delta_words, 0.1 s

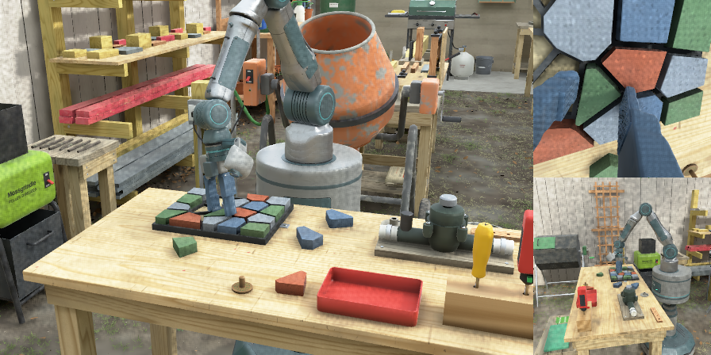R -100 579 1421, 15 98 -15, 68 -22 -70, 50. Base. Camera 625, 0 33 95, 100 1 0

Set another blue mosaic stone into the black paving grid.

R up 5 tipaway 0 B500500500
